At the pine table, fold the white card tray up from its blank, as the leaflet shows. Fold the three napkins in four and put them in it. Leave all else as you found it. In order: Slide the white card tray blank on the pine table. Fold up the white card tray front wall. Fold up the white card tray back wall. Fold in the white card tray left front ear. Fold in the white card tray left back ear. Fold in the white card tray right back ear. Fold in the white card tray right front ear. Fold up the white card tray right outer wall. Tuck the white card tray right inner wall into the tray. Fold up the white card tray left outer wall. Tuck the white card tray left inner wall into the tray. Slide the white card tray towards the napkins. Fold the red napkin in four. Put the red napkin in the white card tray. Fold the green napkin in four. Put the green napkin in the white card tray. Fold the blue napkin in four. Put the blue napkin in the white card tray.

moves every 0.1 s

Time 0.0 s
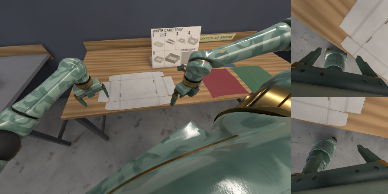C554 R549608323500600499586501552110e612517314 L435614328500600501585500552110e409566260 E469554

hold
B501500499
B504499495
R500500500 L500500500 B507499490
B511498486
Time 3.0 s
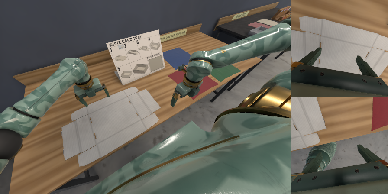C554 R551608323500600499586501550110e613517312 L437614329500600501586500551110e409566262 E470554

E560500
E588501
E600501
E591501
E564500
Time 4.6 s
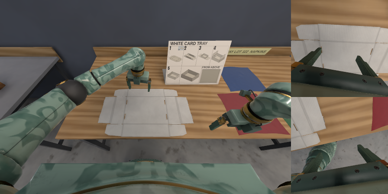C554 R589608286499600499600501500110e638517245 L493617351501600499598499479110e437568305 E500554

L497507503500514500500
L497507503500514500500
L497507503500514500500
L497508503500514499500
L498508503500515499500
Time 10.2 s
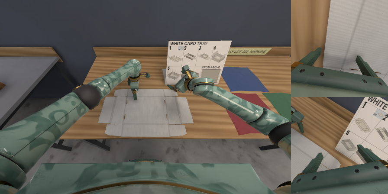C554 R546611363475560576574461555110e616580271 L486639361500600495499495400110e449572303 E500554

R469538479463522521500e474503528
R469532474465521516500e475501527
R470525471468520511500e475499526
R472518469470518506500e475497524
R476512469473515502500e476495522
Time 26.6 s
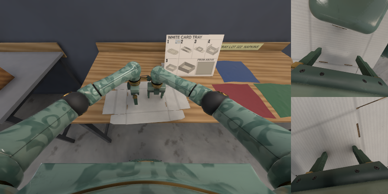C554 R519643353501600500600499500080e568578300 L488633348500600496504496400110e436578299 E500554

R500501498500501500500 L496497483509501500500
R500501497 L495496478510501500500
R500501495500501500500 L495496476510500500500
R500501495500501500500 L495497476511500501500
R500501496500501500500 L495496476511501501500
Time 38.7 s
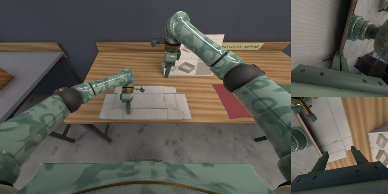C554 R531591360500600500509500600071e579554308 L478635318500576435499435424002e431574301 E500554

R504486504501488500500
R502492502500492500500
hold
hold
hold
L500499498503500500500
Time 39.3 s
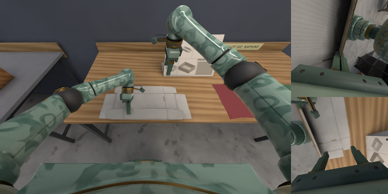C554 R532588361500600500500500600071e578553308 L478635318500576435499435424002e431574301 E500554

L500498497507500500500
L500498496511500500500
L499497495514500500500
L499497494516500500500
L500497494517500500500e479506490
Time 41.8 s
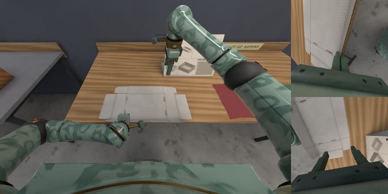C554 R532588361500600500500500600071e578552308 L478634306501583556500556417002e405590277 E500554

R499525501500500500487 L499500502494500501500
R498531501 L500499502490500501500
R498532501500501500493 L500499501487500501500
R498534501 L500499499486500501500
R497535501501500500492 L499499497485500500500
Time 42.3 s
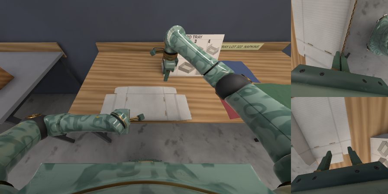C554 R531605362500600499501501600051e575563306 L478633306500592539499539408002e405587281 E500554

R497535500 L499499496484500500500
R498536500500500500493 L500499496483500500500
R498535501 L501499495484500500500
R498535501501500500494 L501499495486500500500
R497533501 L500500495489500500500
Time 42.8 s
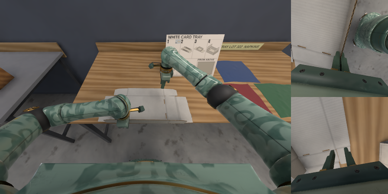C554 R530623362500600499500501600030e571572302 L478632305500599513499513401002e406582286 E500554

R497532501501501500494 L500500496492500500500
R498530501 L500500498494500500500
R498528500500500500500 L500500499495500500500
R499520500
R499512499
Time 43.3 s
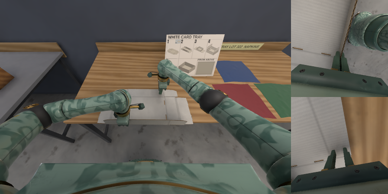C554 R528640363500600500501500600024e565576301 L478632304500600501499501400002e407581287 E500554

R500507499
R501505500
R500503500
R500504500
hold
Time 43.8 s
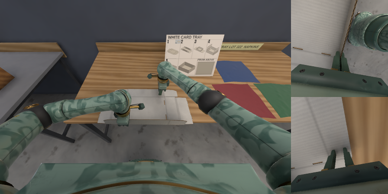C554 R528643363500600500501500600024e564577301 L478632304500600501499501400002e407581288 E500554

hold
Re501498501
R499504500e505491505
Re507486507
Re507485508 L500500500499500500500
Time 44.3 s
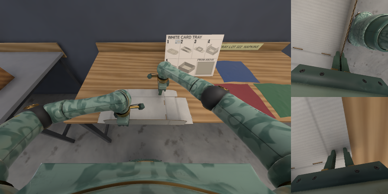C554 R528643363501600500501500600024e566573303 L478632304500600501499501400002e407581288 E500554

R498504499e505484508
Re503484507
Re500483507
Re498483507
R497504498e497484506
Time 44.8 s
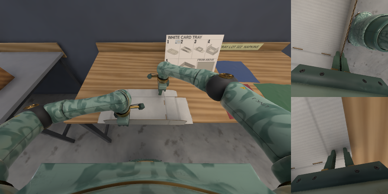C554 R529643363501600501501499600024e567563307 L478632304500600501499501400002e407581288 E500554

R497505498e495484506
R496505498499500501500e493485505
Re491486504
R496505497e490486503
Re489487503
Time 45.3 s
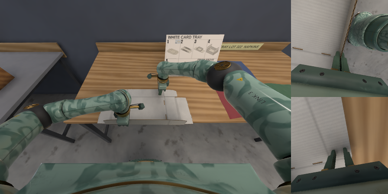C554 R529642364501600501501499600024e564553310 L477632304500600500499500400002e407581288 E500554

Re487489502
R496506496e486490501
Re486492501
hold
hold
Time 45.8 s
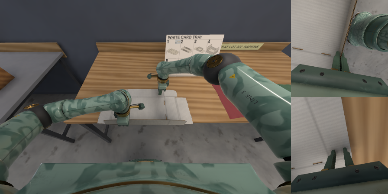C554 R529642364501600501501499600024e558547311 L477632304500600500500500400002e407581288 E500554

R497506497
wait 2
R497508497
R497509497
L500497501
L500493501499500500500
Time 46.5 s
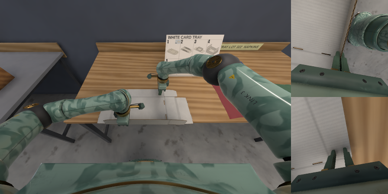C554 R529642364501600501501499600024e558548311 L478631304500600500500500400002e407581288 E500554

L500487502
L500482503499500500500
L500477505498501500500
L501474507
L501471509498500500500
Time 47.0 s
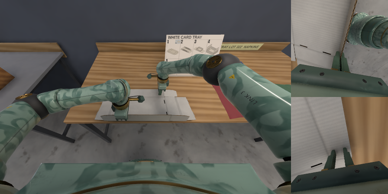C554 R529642364501600501501499600024e558548311 L477621305500600497499497400002e407573293 E500554

L501470512
L501470514499500499500
L501470517499500499500
L501471519499500499500e504482509
L501473520499500499500
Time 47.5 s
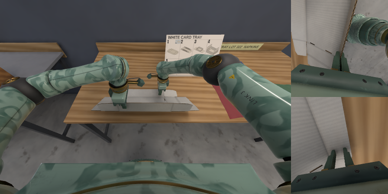C554 R529642364501600501501499600024e558548311 L477605312499600493499493400002e408560300 E500554

L501476521499500499500
L502478521499500500500
L502482520
L501485518500500499500
L501489516
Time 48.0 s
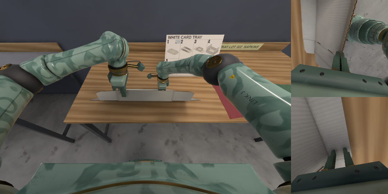C554 R529642364501600501501499600024e558548311 L477594322499599489499489401002e411552304 E500554

L501492512500500499500
L502495508
hold
hold
hold
R497502496
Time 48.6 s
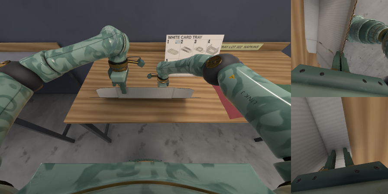C554 R529642364501600501501499600024e558548311 L478592325499599488499488401002e412549304 E500554

R497495497499500501512e508496500 L501501501
R497486498e512493501 L501502499
R499480499500500501533e513490501 L501504495500499499500
R498479499500499501500e511490501 L501509491499499500500
R498480499499499501522e510491500 L500513487498498500500
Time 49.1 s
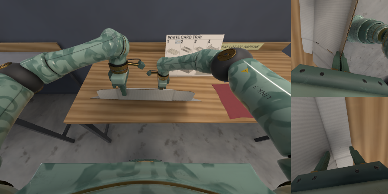C554 R528635363500600500501500600062e563543311 L478594323499599487498487401002e411551304 E500554

R498481499e509494501 L499517484498499500500
R498483500e508495500 L499520482498499500500
R500490500 L500523481497500500500
R500497500 L500525482497500500500
L500527484496500500500
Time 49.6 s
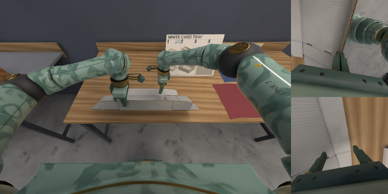C554 R527628363499600499500501600084e567540311 L478605313500599483499483401002e409559300 E500554

L500528486495500500500e500524491
L500529488495500500500
L500529490496500500500
L499529492496500500500
L499528494495500500500
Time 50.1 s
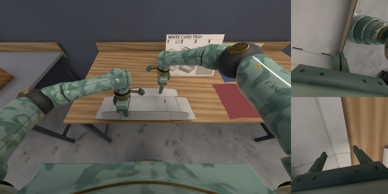C554 R527628363499600499500501600084e567541311 L478622308500597475499475403002e410571295 E500554

L500524496495500500500
L500520498496500500500
L500515499497500500500
L500511500497500500500
L500507500497500500500
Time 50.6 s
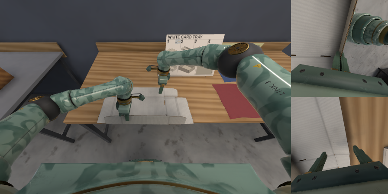C554 R527628363499600499500501600084e567541311 L478632307500595468499468405002e412577293 E500554

L500503500
L500501500498500500500
L500500500499500500500
hold
hold
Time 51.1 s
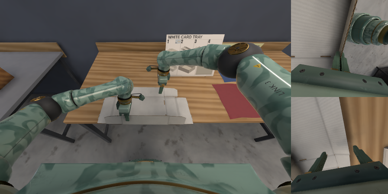C554 R527628363499600499500501600084e567541311 L478633307499594466499466406002e413577293 E500554

hold
hold
R500499499
hold
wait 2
R501505499
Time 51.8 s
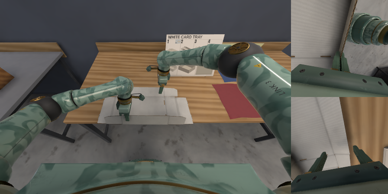C554 R527628363499600499500501600084e567540311 L478633307499594466499466406002e413577293 E500554

R501510499e501511499
R501513499e502515498
R501514499
R501514498
R501514499
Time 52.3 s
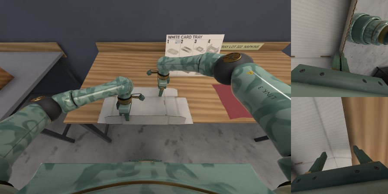C554 R528635362499600499500501600084e567547311 L478633307499594466499466406002e413577293 E500554

R501513498
R501511498501500499500
R500507497
R500502495500500500496
R500498496
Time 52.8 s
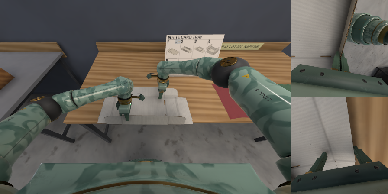C554 R528640361500600500500500600082e566550310 L478633307499594466499466406002e413577293 E500554

R500496498500500500490
R499495499 L500500500499499500500
R499494498500500500490 L500501501498499500500
R499492498 L501501501497499500500
R499492496500500500489 L501501502497499500500
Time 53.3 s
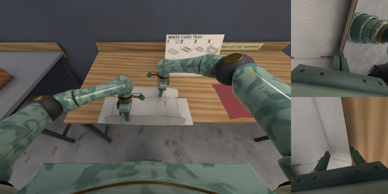C554 R528637361500600501501499600053e568548310 L477633307499592462499462408002e414577294 E500554

R499491496 L501501502497499500500
R499491494499499501489 L501500503497499499500
R498491494 L501500503497498499500e503503499
R498493492499500500490 L501500503498498500500
R498494491 L501500503498498499500
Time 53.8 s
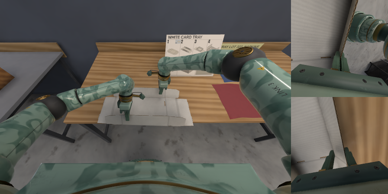C554 R529633359500600500501500600033e571543311 L477633308498589455498455411002e416578295 E500554

R498495491499499500490 L501500503497498499500
R498496492 L501500503497498499500
R499497492499499500490 L501500503498498499500
R499497492
R499499493500500501486
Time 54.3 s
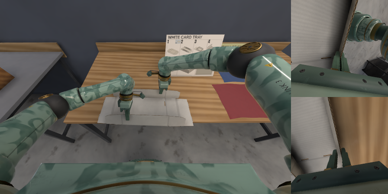C554 R528631355500600500500500600006e573540311 L478634308498587450498450413002e418577296 E500554

R499499496
L499500500499499500500
hold
hold
hold
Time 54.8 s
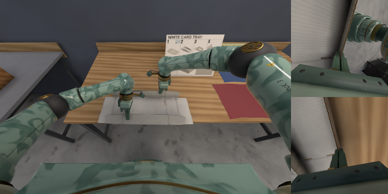C554 R528630354499600499500501600002e574540311 L478634309499587451499451413002e418577296 E500554

L499500498503499500500
L499499497507500500500
L499499495511500500500
L499499494514500500512
L499499493515500500500
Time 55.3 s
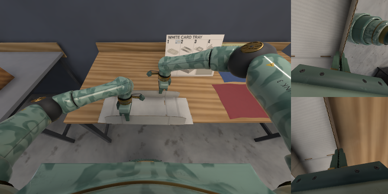C554 R528630355499600499501501600002e574540311 L478633307500595470499470405014e413578293 E500554

L499499493516500500536
L500498494516500500500
L500498494515500500526
L500498496513500500500e494506492
L500498497509500500514
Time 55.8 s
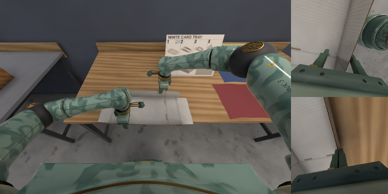C554 R528630355500600499501501600002e574540311 L478632304500600497499497400079e407580288 E500554

L500498498505500500500
hold
hold
hold
L501496503500500500496
L501493507500500500492
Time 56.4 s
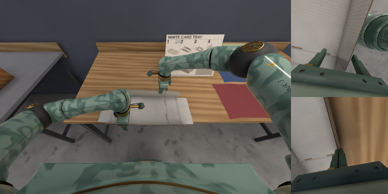C554 R528630355500600499501501600002e574540311 L478632304500600500499500400081e407580288 E500554

L500493510
L500494510500500500494
L500495511
L500496513500500500493
L500497513
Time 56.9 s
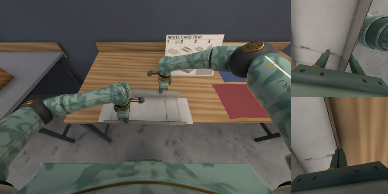C554 R528630355500600499501501600002e574540311 L478628310500600500499500400060e408578290 E500554

L500499513500500500496
L500501514
L500503514500500500496
L500505513
L500507512
